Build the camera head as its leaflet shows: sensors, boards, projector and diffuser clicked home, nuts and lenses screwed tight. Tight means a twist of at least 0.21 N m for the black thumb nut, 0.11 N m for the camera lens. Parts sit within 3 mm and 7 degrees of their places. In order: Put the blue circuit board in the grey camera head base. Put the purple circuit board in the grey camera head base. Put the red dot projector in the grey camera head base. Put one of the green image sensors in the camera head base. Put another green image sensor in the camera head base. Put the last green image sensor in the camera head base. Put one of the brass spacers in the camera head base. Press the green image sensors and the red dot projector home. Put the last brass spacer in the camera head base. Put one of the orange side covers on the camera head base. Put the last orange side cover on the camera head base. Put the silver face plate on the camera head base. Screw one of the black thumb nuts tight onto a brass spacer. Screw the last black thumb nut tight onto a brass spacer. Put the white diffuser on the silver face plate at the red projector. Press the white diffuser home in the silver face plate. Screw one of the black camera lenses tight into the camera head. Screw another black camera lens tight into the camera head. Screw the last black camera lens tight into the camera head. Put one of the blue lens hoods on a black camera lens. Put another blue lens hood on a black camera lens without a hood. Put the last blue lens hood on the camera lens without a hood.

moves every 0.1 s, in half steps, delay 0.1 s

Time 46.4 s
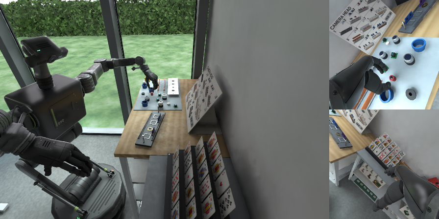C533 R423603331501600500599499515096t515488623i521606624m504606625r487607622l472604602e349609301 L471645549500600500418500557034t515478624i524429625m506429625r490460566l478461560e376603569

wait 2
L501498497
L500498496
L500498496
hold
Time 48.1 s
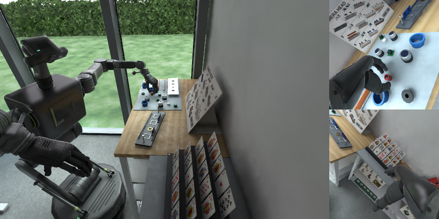C533 R423603331501600500599499515096t515488623i521606624m504606625r487607622l472604602e349609301 L471654548500600500418500557034t515478624i524429625m506429625r490460566l478461560e376603569

hold
hold
hold
Lt500495500i499503500m500504500
hold
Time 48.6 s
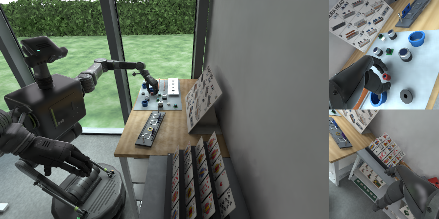C533 R423603331501600500599499515096t515488623i521606624m504606625r487607622l472604602e349609301 L471655548500600500418500557032t515477624i524430625m506430625r490460566l478461560e375603569

Li500503500m500504500
Lt500496500i500503500m500504500
Li500503500m500504500
Lt500496500i500503500m500504500
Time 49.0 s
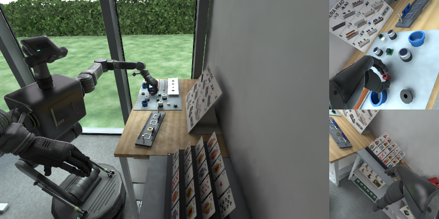C533 R423603331501600500599499515096t515488623i521606624m504606625r487607622l472604602e349609301 L471655548500600500418500557021t515471624i524434625m506436625r490460566l478461560e375603569

Lt500496500i500503500m500504500
Li500503500m500504500
Lt500496500i500503500m500504500
Lt500501500i500504500m500499500
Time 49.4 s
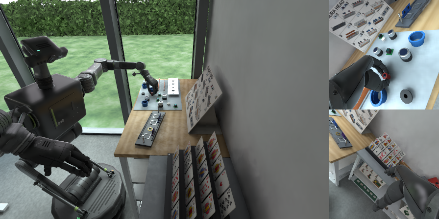C533 R423603331501600500599499515096t515488623i521606624m504606625r487607622l472604602e349609301 L471655548500600500418500557015t515468625i524437625m506439625r490460566l478461560e375603569

L500496500t500497499i500501500m500501499
Lt501488497i499503499m500505498r500500498l501499498
L499484498t502483495i499505498m500508497r500500497
L499466498t501485495i499506498r500500497l501500497
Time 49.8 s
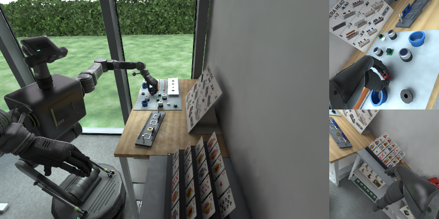C533 R423603331501600500599499515096t515488623i521606624m504606625r487607622l472604602e349609301 L471654548500600500418500557013t515466624i524438625m506440625r490459564l479460558e375603569

L499448498i499508498m500508497r500500497l501500497
L499436498r500500497
L499446498t501487496r500500497l500500498
L500468500m499508497r500500497l500500498
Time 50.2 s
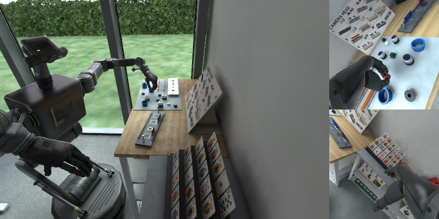C533 R423603331501600500599499515096t515488623i521606624m504606625r487607622l472604602e349609301 L471643548500600500418500557012t515466624i524438625m507440625r490460561l479460555e376602569

L500490500
Lr500499497l500499498
hold
L499496494500502500500
L501488464500514500500m500507497r499499499l500499499e513508500
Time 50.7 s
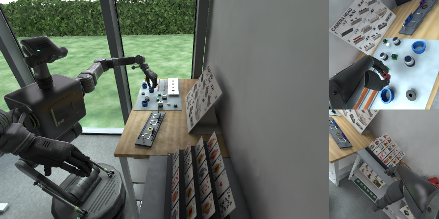C533 R423603331501600500599499515096t515488623i521606624m504606625r487607622l472604602e349609301 L471642548500600500418500557012t515466624i524438625m506441625r490459557l479460552e376602569

L502480433498526501500
L505476410498536501500
L504480403500540500500r500499499l500499499
L505480399500542500500
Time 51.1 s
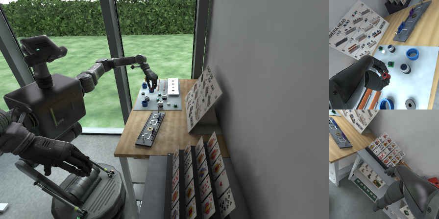C533 R423603331501600500599499515096t515488623i521606624m504606625r487607622l472604602e349608301 L471639535499600500429500571012t515466624i524439625m506441625r490458556l478459552e383603569

L504482397498542501500
L503482400498542501500
L503484400498542501500
L503484400498540501500
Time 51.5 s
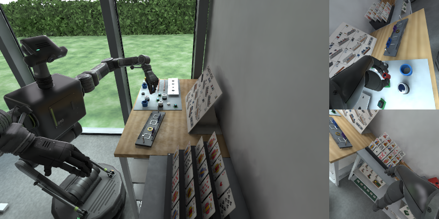C533 R423603331501600500599499515096t515488623i521606624m504606625r487607622l472604602e349608301 L472636515499600500453500588012t515466624i524439625m506441625r490457556l478458551e396602566

L503484400498540501500
L503482400498542501500
L504484402498542501500
L504488402498540501500
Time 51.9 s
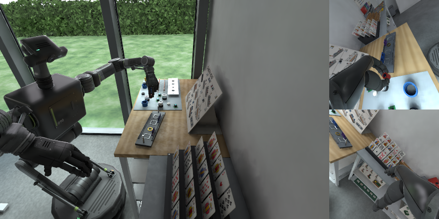C533 R423603331501600500599499515096t515488623i521606624m504606625r487607622l472604602e349608301 L472633495498600499480500598012t515466624i524439625m506441625r490457556l478458551e411602560

L503494400498540501500
L503504400498540501500e580496448
L503512400500542500500e577496443
L504518402500542500500t501485495i498507497r500499500e578498434
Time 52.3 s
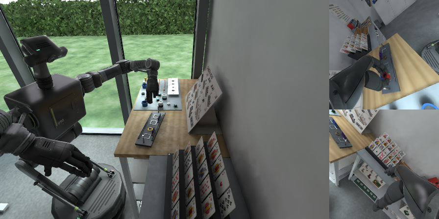C533 R423604331501600500599499515096t515488623i521606624m504606625r487607622l472604602e349608301 L473633475497600499508501600012t516466624i524439625m506441625r490457556l478458551e428601550

L503520400498542501500t501484495i498508497m500508497
L501520401498540501500t501483494m500508496
L501520401498540501500t501481493i499509497m499509496
L502530407500538500500t501480493i499510497m499510496
